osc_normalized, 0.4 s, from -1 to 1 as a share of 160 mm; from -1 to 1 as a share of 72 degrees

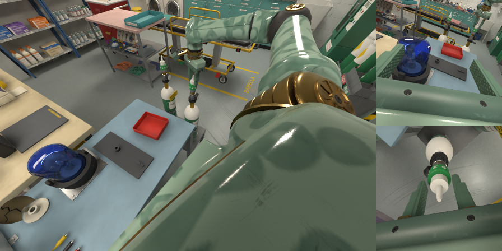R 417 -507 185, 0 0 -100, 93 -36 0, 41. L 426 266 238, 41 -91 -7, -91 -42 4, 110. Base. Camera 88 -56 577, 36 -45 -82, -78 -63 0

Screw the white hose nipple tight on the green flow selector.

[0.000, 0.000, 0.002, 0.000, 0.000, 0.618, 0.25, 0.000, 0.000, 0.000, 0.000, 0.000, 0.000, -1.00, 0.000, 0.000, 0.000]
